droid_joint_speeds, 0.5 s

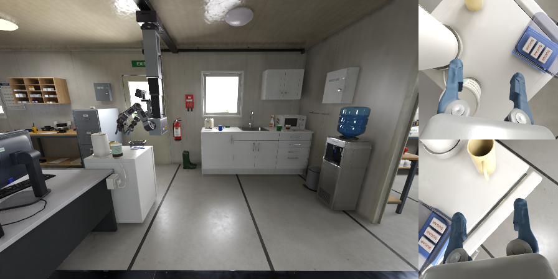R joints 121 25 60 107 30 0 121, 448 -5 1023, 41 54 -74, 82 -57 4, 72. L joints 156 -6 -56 121 -68 -30 113, 347 298 1087, 35 -38 -86, -85 -51 -12, 72. Torso joints 480. Base. Camera -691 1996 1425, 0 -97 -24, -100 0 0

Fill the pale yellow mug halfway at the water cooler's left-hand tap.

[-0.44, -0.75, 0.04, -0.91, -0.05, 0.34, 0.30, 0.00, 0.00, 0.00, 0.00, 0.00, 0.00, 0.00, 0.00, 0.00, 0.000, 0.000, 0.000, 0.000]
